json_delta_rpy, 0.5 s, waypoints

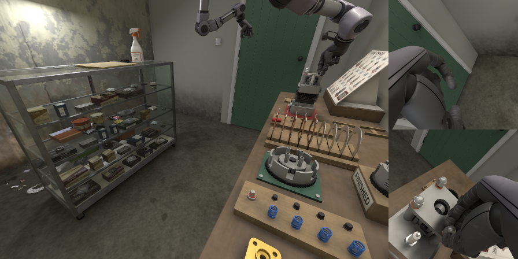R 394 -411 1033, 0 0 -100, 62 79 0, 7, tips 15 35 124, 21 58 125, 5 55 125, -11 40 62, -27 38 56. L 431 315 1196, 0 0 -100, -100 0 0, 13, tips 15 -27 109, 23 -66 110, 5 -43 74, -11 -40 66, -27 -37 59. Base. Camera -475 -995 1143, 30 84 -46, 94 -33 1

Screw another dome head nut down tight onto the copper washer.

{"right": {"position": {"x": 0.5, "y": 0.9, "z": -0.4}, "rotation": {"roll": -0.6, "pitch": 0.4, "yaw": -48.2}, "grip": 0.00, "thumb": {"thumb_x": 2.1, "thumb_y": 19.9, "thumb_z": -7.0}, "index": {"index_x": -1.0, "index_y": -9.9, "index_z": -3.9}, "middle": {"middle_x": 0.0, "middle_y": -9.7, "middle_z": -4.3}, "ring": {"ring_x": 0.0, "ring_y": 1.0, "ring_z": -3.9}, "little": {"little_x": -0.1, "little_y": 1.2, "little_z": -4.0}}, "left": {"position": {"x": 0.0, "y": 0.1, "z": 0.1}, "thumb": {"thumb_x": 0.2, "thumb_y": -0.4, "thumb_z": -0.6}, "index": {"index_x": 0.2, "index_y": 0.0, "index_z": 0.0}, "middle": {"middle_x": 0.0, "middle_y": -0.2, "middle_z": -0.3}, "ring": {"ring_x": -0.2, "ring_y": -0.1, "ring_z": -0.3}, "little": {"little_x": -0.1, "little_y": -0.3, "little_z": -0.3}}}
